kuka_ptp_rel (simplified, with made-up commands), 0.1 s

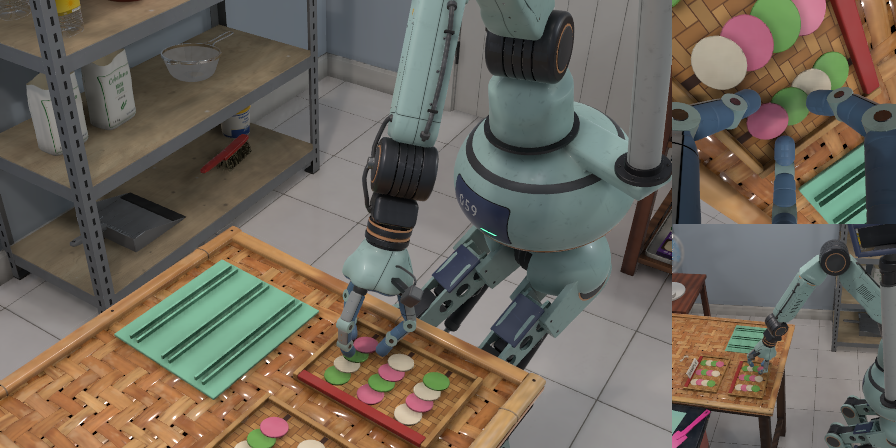R joints -28 26 114 -34 13 98, 449 239 42, 32 12 -94, 74 -65 17, 41, tips 0 -29 146, 24 14 146, -25 15 147. Torso joints 172. Base. Camera 929 944 853, -43 -69 -58, -85 53 0

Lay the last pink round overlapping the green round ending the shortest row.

GRIP(49.4)
SET_thumb({thumb_x 0.0, thumb_y -1.5, thumb_z -0.3})
SET_middle({middle_x -1.4, middle_y -0.1, middle_z -0.1})
